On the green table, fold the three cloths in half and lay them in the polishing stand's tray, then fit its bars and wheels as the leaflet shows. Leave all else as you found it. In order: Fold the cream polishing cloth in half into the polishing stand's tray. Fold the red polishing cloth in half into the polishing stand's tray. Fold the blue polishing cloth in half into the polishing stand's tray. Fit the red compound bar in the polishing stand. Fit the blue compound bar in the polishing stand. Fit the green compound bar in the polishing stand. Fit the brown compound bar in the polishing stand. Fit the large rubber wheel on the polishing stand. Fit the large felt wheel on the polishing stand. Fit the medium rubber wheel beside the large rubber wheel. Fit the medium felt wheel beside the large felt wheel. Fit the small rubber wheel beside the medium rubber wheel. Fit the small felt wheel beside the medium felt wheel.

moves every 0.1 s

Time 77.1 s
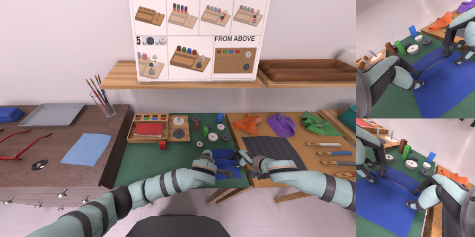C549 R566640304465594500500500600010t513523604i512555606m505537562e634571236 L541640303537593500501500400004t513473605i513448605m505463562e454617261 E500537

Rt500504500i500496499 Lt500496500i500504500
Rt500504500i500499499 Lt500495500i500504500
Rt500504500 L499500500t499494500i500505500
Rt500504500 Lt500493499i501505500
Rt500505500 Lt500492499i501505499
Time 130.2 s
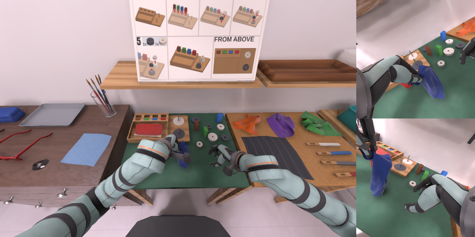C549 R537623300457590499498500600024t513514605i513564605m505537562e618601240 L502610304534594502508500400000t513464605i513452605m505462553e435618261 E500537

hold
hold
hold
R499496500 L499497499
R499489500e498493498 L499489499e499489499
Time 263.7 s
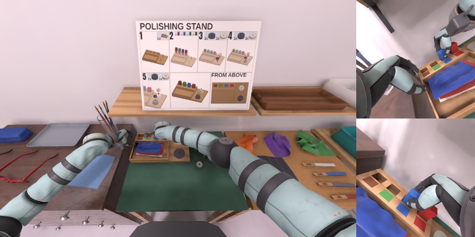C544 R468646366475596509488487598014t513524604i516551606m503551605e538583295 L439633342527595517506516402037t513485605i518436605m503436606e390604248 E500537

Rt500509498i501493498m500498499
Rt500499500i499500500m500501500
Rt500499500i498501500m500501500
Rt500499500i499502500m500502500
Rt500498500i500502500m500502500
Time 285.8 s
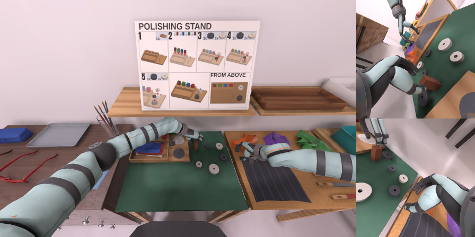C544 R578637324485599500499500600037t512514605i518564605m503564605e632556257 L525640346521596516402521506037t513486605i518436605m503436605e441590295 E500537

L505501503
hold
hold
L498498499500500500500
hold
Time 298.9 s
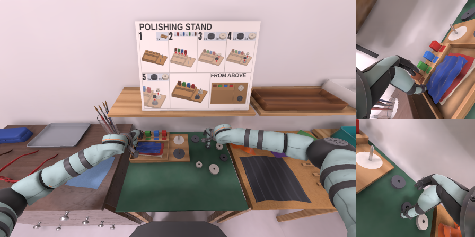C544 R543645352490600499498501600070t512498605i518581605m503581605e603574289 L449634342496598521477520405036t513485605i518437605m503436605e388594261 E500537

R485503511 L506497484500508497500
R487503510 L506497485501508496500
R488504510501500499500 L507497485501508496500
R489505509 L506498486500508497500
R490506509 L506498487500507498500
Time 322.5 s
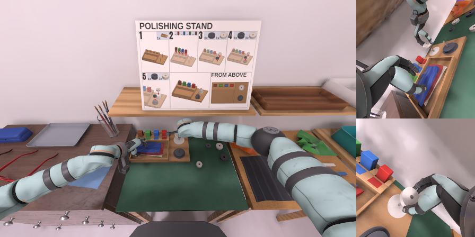C544 R503640361492599507499493600044t513508605i518566605m503564605e571577301 L457632327513597522453526415036t513485605i518437605m503436605e381589253 E500537

R502501499499500501500
R501502499
R501502499499500500500
R501502499499500500500
R501501499499500500500
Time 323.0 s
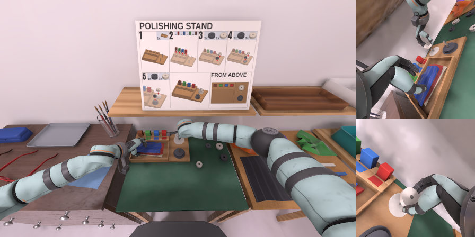C544 R504642361491599505499495600044t513508605i518566605m503564605e571578301 L457632327513597522453526415036t513485605i518437605m503436605e381589253 E500537

R501501499499500501500
R501501499499500501500
R501501499
R501501499
R501501499
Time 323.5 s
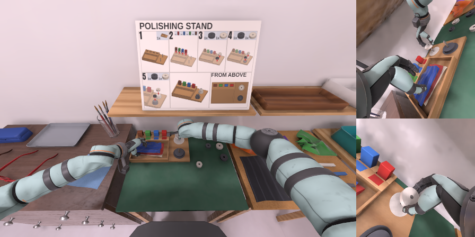C544 R504644361491599504499496600044t513508605i518566605m503564605e571579300 L457632327513597522453526415036t513485605i518437605m503436605e381589253 E500537

R501502499
R501503499
R500503499
R500504499
R501504499
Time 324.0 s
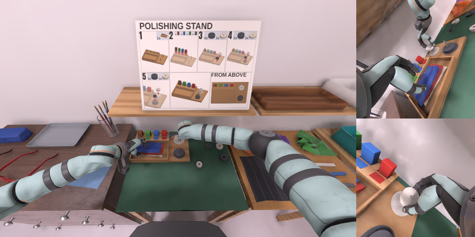C544 R504646361491599504499496600044t513508605i518566605m503564605e570580300 L457632327513597522453526415036t513485605i518437605m503436605e381589253 E500537

R501503499
R501503499
R501504499e496500500
R501504499
R501503499
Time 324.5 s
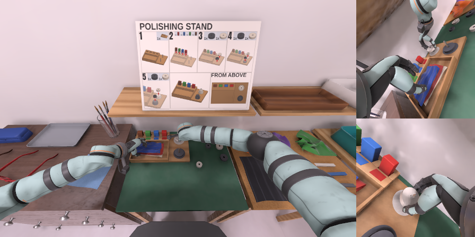C544 R504649361491599504499496600044t513508605i518566605m503564605e569581300 L457632327513597522453526415036t513485605i518437605m503436605e381590253 E500537

R501504498
R501504498
R501504499
R501504499t500518498
R501503499
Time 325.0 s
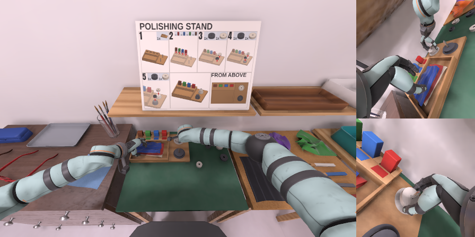C544 R504653361491599504499496600044t513508605i518566605m503564605e568583299 L457632327513597522453526415036t513485605i518437605m503436605e381590253 E500537

R501503499
R501503499
R501502499
hold
hold
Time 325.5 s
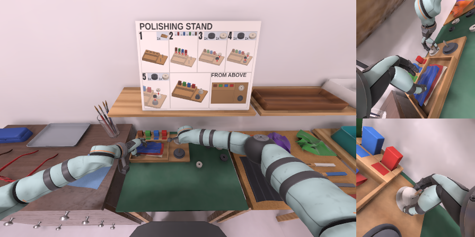C544 R504654361491599504499496600044t512508605i518566605m503564605e567584299 L457632327513597522453526415036t513485605i518437605m503436605e381590253 E500537

hold
Rt500509499i500494499m500497499
Rt501500500i500499500m500499500
Rt500499500i500501500m500501500
Rt500499500i500502500m500502500
Rt500499500i500503500m500503500
Rt500498500i500503500m500503500
Rt500493500i500509500m500511500
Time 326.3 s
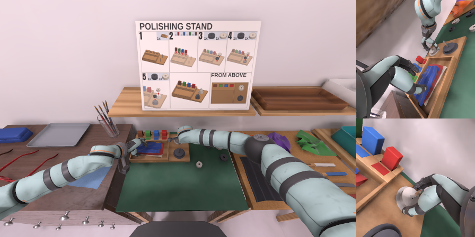C544 R504654361491599504499496600050t512505604i518568605m503567605e567584299 L457632327513597522453526415036t513485605i518437605m503436605e381590253 E500537

Ri499509500m500511500
Rt500497500
hold
Ri500501500
hold
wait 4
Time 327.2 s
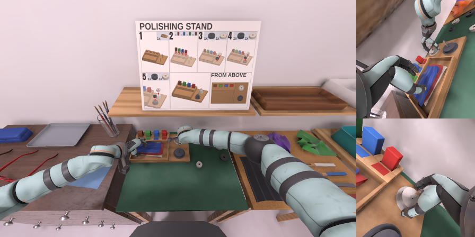C544 R504654361491599504499496600065t512501605i518578605m503578605e567584299 L457632327513597522453526415036t513485605i518437605m503436605e381590253 E500537

R501494499
R502486499
R503482499
R505484499
R509489499
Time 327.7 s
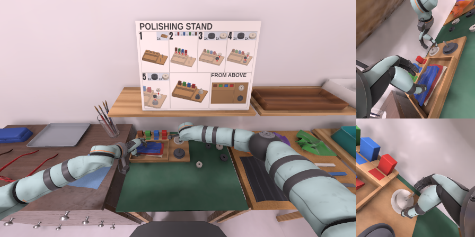C544 R505649361491599504499496600065t512501605i518578605m503578605e570581300 L457632327513597522453526415036t513485605i518437605m503436605e381590253 E500537

R515492498
R521495496499500500500e517493500
R526496495
R527497494499500500500
R526498493
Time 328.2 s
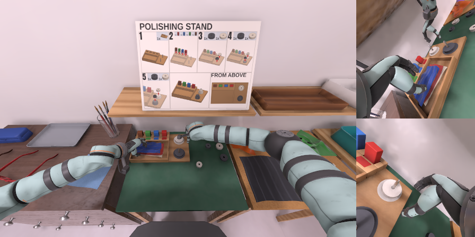C544 R516646360491600503499497600065t512501605i518578605m503578605e581578298 L457632327513597522453526415036t513485605i518437605m503436605e381590253 E500537

R525498491
R524499490
R524500489499500499500
R525499487
R525500486e522494491
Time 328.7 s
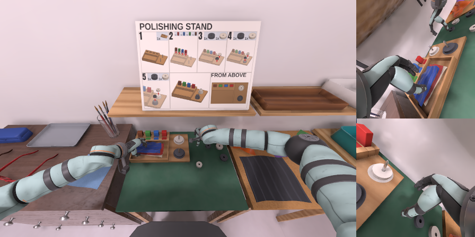C544 R531647353492600502499498600065t512501605i518578605m503578605e594577294 L457632327513597522453526415036t513485605i518437605m503436605e381590253 E500537

R525501485
R524501485499500500500
R524501485
R524501484
R523501484
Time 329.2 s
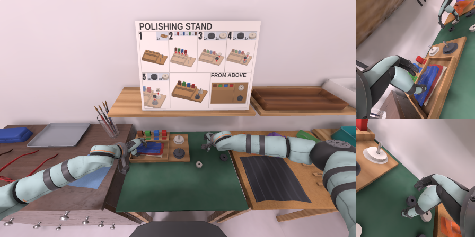C544 R544648345492600502499498600065t512501605i518578605m503578605e606575287 L457632327513597522453526415036t513485605i518437605m503436605e381590253 E500537

R522501485499500500500
R522501485
R522502486
R521502486e513493489
R520502488
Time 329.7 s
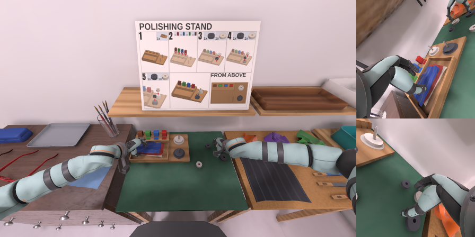C544 R556650338491600501499499600065t512501605i518578605m503578605e616572280 L457632327513597522453526415036t513485605i518437605m503436605e381590253 E500537

R518503488
R517504488499500500500
R516504489
R516504490
R514504491
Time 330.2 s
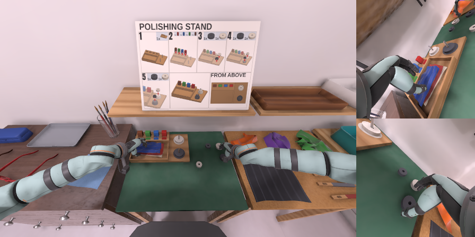C544 R565652333491600500499500600065t512501605i518578605m503578605e621570273 L457632327513597522453526415036t513485605i518437605m503436605e381590253 E500537

R510502493
R504500497
hold
hold
hold
R500501499t500505500i500496500m500496500
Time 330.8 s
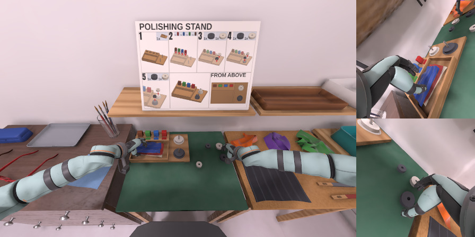C544 R567653332491600500499500600065t512501605i518578605m503578605e623570271 L457632327513597522453526415036t513485605i518437605m503436605e381590253 E500537

R500503499m500499500
R501504500t500502500i500498500m500498500
R501505500t500503500i500498500m500499500
R500506500t500509500i500493500m500496499
R500505500t500502500i500498500m500499500
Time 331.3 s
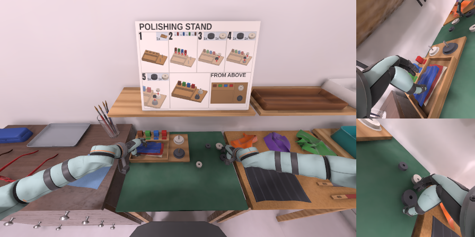C544 R567657332491600500499500600052t513508605i518571605m503574605e622572271 L457632327513597522453526415036t513485605i518437605m503436605e381590253 E500537

R501504500t500499500i500501500m500499500
R501504500i500503500
hold
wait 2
Rt500505500i500495500m500495500
hold
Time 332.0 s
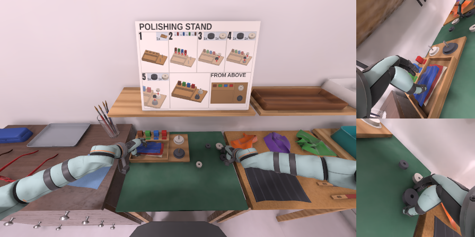C544 R567659332491600500499500600054t512506605i518573605m503573605e621574271 L457632327513597522453526415036t513485605i518437605m503436605e381590253 E500537

Ri500495500m500495500
Rt500504500i500495500m500495500
Rt500504500i500495500m500495500
Rt500504500i500495500m500495500
Rt500504500i500495500m500495500
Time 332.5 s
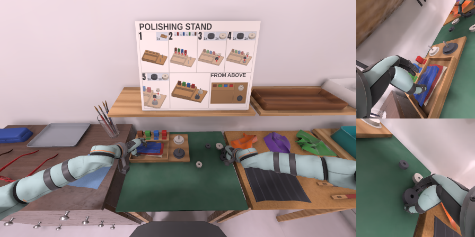C544 R567659332491600500499500600041t513512605i518565605m503566605e621574271 L457632327513597522453526415036t513485605i518437605m503436605e381590253 E500537

Rt500504500i500498500m500495500
Rt500499500i500501500m500495500
Ri500501500m500495500
Rt500504499i500497499m500499499
Rt501513498i500492499m500498499
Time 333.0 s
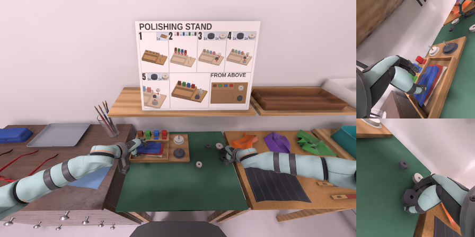C544 R567658332491600500499500600038t513512605i518564605m503560606e621574271 L457632327513597522453526415036t513485605i518437605m503436605e381590253 E500537

Rt501515498i500491499
Rt501511498i500494499
Rt501512498i499492499m500497499
Rm500496499
hold
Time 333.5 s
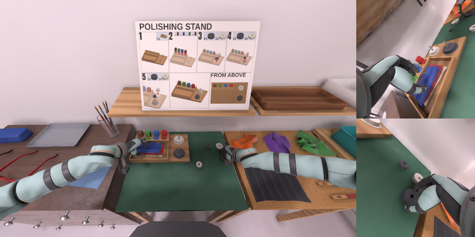C544 R568659332491600500499500600035t513515604i518563605m503561605e621574271 L457632327513597522453526415036t513485605i518437605m503436605e381590253 E500537

hold
R497491499t501513498i500491498
R495484499
R493483500
R490484500t500514498
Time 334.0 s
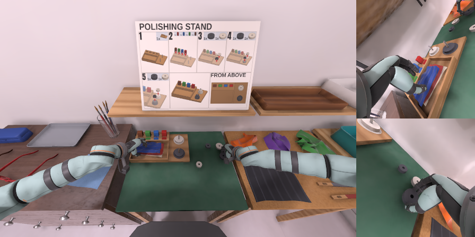C544 R566655332491600500499500600034t513515604i518563605m503561605e622572272 L457632327513597522453526415036t513485605i518437605m503436605e381590253 E500537

R486487500e495495509
R483488501i500491498
R480490502t501515497i500490498
R476491501
R473491501501500500500m501495498
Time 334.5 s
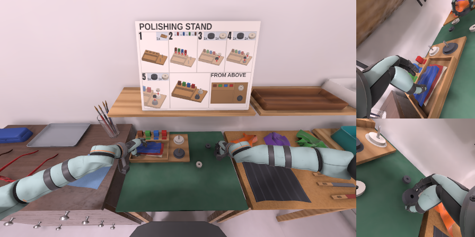C544 R556648333492600500499500600034t512515604i518563605m503561605e618571277 L457632327513597522453526415036t513485605i518437605m503436605e381590253 E500537

R471491502t502516497
R470492502
R469492502m500495499e481505517
R470492502e480504517
R471492502e481505515
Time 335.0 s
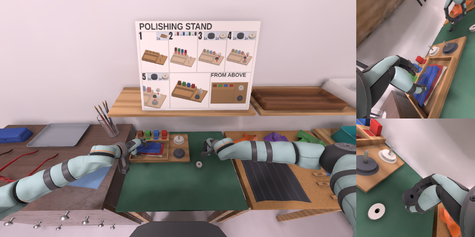C544 R539644335492600501499499600034t512515604i518563605m504561605e609575285 L457632327513597522453526415036t513485605i518437605m503436605e381590253 E500537

R472491502e480505514
R473492501e480504513
R473492501e479503512
R473493501e479504512
R474494502e479504511
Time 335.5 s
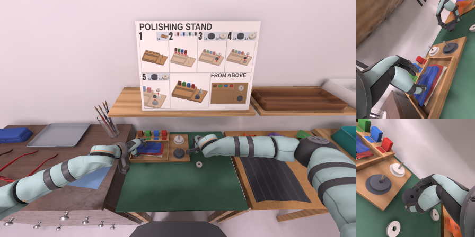C544 R525641336492600501499499600034t512515604i518563605m504561605e597577292 L457632327513597522453526415036t513485605i518437605m503436605e381590253 E500537

R475496502e479504509
R476496501e479504508
R477498500e480504507
R479499500501500501500e481504506
R481499500
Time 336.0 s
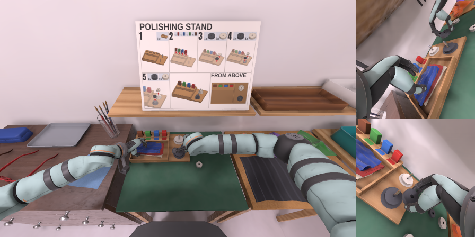C544 R510640337491600501499499600034t512515604i518563605m504561605e586579297 L457632327513597522453526415036t513485605i518437605m503436605e381590253 E500537

R483499500
R485498500
R491498499t503516497i499489498
hold
hold
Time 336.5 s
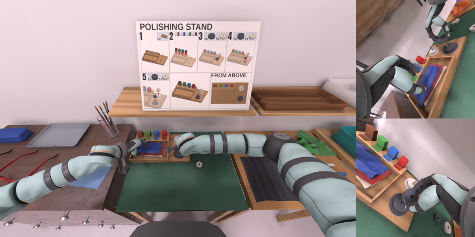C544 R504641337491600501499499600034t513515605i518563605m504561605e580581298 L457632327513597522453526415036t513485605i518437605m503436605e381590253 E500537

R501499499
hold
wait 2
R501499500
R502500500
R502501500499500500500
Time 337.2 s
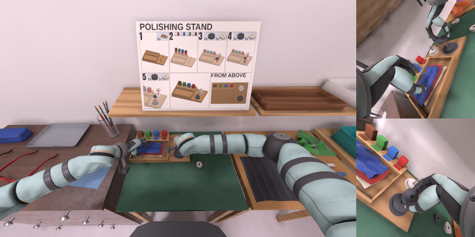C544 R504641337491600501499499600034t514515605i518563605m504560605e580581298 L457632327513597522453526415036t513485605i518437605m503436605e381590253 E500537

R502502500
R501502500
R501501499
R501501499499500500500t500516497m500496499
R501501499
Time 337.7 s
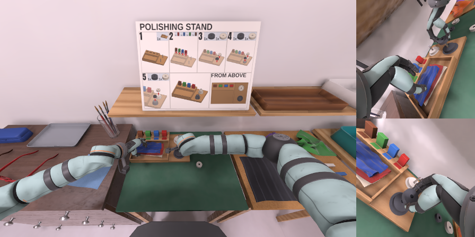C544 R504643338491600500499500600034t514515605i518563605m504560605e580581298 L457632327513597522453526415036t513485605i518437605m503436605e381590253 E500537

R501501499
R501501499
R501501499
R501502499
R501502499
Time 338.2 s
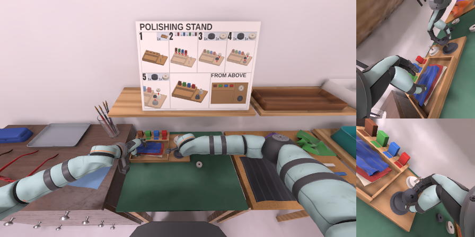C544 R504644338491600499499500600034t513515605i518562605m503561605e580582297 L457632327513597522453526415036t513485605i518437605m503436605e381590253 E500537

R501503499
R501504499
R501504499
R501503499
R500503499
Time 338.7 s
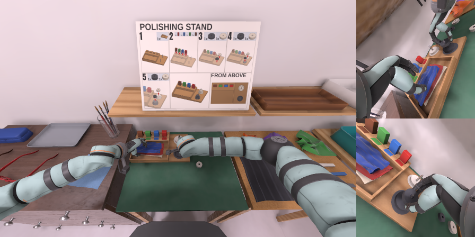C544 R504647338491600499499501600034t513515605i518562605m503561605e579584297 L457632327513597522453526415036t513485605i518437605m503436605e381590253 E500537

R500503499
R501503499
R501503499
R501503499
R501504500
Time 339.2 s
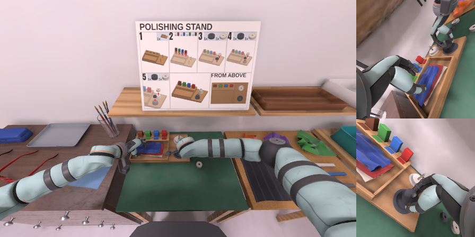C544 R504649338491600499499501600034t512515605i518562605m503561605e579585296 L457632327513597522453526415036t513485605i518437605m503436605e381590253 E500537

R501504500
R501503499
R501502499
hold
hold
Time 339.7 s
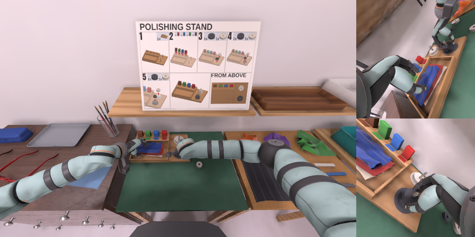C544 R504652338491600499499501600034t512515605i518562605m503561605e578586296 L457632327513597522453526415036t513485605i518437605m503436605e381590253 E500537

hold
Rt501508499i500495499m500498499
Rt500499500i500499500m500499500
Ri500501500m500501500
Rt500499500i500502500m500502500
Rt500499500i500503500m500503500
Rt500498500i500503500m500503500
Rt500492500i500508500m500510500
Rt500491500i500509500m500511500
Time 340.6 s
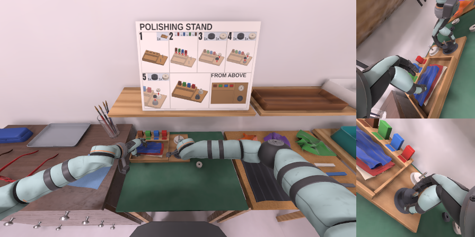C544 R504652338491600499499501600043t512510605i518567605m503565605e578586296 L457632327513597522453526415036t513485605i518437605m503436605e381590253 E500537

Rt500493500
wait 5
Rt500501500
hold
hold
hold
R501494499
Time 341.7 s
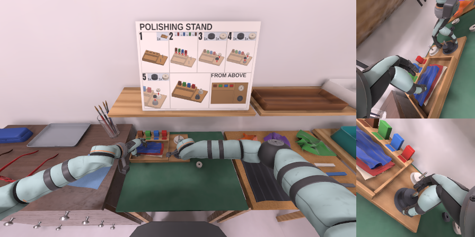C544 R504652338491600499499501600058t512504605i518574605m503574605e578586296 L457632327513597522453526415036t513485605i518437605m503436605e381590253 E500537

R502485499e503491504
R503482499e505489505
R505485499e506492502
R510490499e510494500
R518494500e516494497
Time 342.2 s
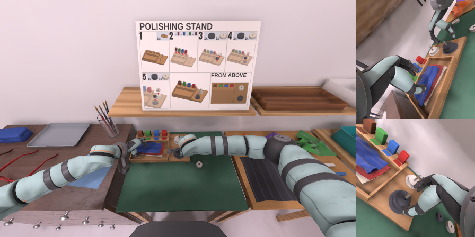C544 R507645338491600500499500600058t512504605i518574605m503574605e582582297 L457632327513597522453526415036t513485605i518437605m503436605e381590253 E500537

R524496500501500500500e520495495
R528497501e523494494
R530499502
R528499503
R527499504
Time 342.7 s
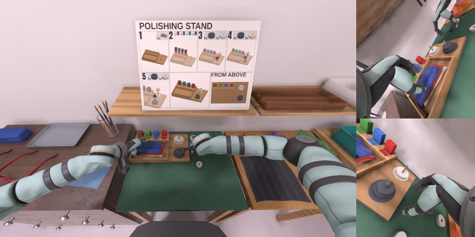C544 R521644339491600500499499600058t512504605i518574605m503574605e594579293 L457632327513597522453526415036t513485605i518437605m503436605e381589253 E500537

R528501505
R529502506501500500500
R529502506
R528503506e515492492
R527503506e513492493
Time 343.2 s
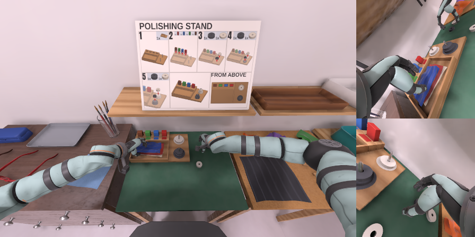C544 R536646343491600501499499600058t512504605i518574605m503574605e604576288 L457632327513597522453526415036t513485605i518437605m503436605e381590253 E500537

R527503506e513494492
R527504506501500500500e512496492
R526504506
R525504505
R524504505
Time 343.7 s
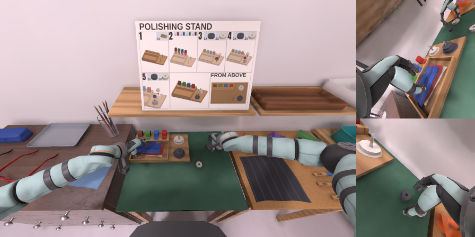C544 R551649347491600502499498600058t512504605i518574605m503574605e611573284 L457632327513597522453526415036t513485605i518437605m503436605e381590253 E500537

R523504505
R521504504
R520504504
R518504504
R517504503501500499500
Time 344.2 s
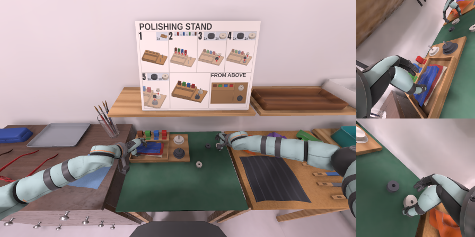C544 R562652350491600502499498600058t512504605i518574605m503574605e614572281 L457632327513597522453526415036t513485605i518437605m503436605e381590253 E500537

R512503502
hold
hold
hold
hold
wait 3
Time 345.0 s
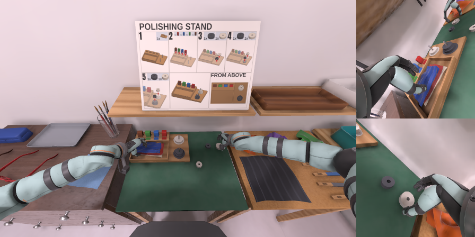C544 R565653351491600503499497600058t512504605i518574605m503574605e615573280 L457632327513597522453526415036t513485605i518437605m503436605e381590253 E500537

R499501499t500501500i500498500m500499500
R499503499t501507500i499495500m500497500
R500504500t500502500i500498500m500499500
R501505500t500499500i500501500
R501506499t500497500
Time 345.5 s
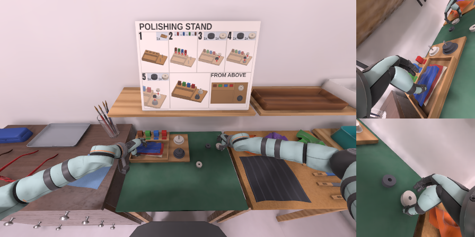C544 R565655351492600503499497600053t513507605i518572605m503573605e614574280 L457632327513597522453526415036t513485605i518437605m503436605e381590253 E500537

R500506499
R500505500
R500503500
R500501500
hold
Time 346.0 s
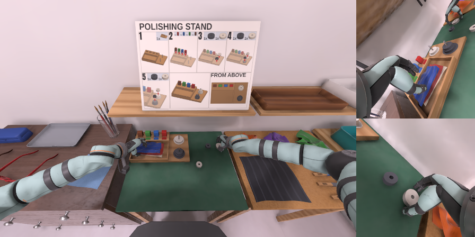C544 R565659351491600503499497600056t513505605i518573605m503573605e613576280 L457632327513597522453526415036t513485605i518437605m503436605e381590253 E500537

R500499499
hold
Rt500502500i500497500m500497500
Rt500504500i500495500m500495500
Ri500495500
Rt500504500i500495500m500495500
Rt500504500i500495500m500495500
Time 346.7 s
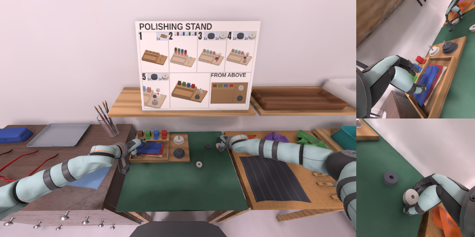C544 R565659351491600503499497600047t513508605i518568605m503568605e613577280 L457632327513597522453526415036t513485605i518437605m503436605e381590253 E500537

Rt500504500i500495500m500495500
Rt500504500i500495500m500495500
Rt500504500i500495500m500495500
Rt500504500i500495500m500495500
Rt500499500i500501500m500495500
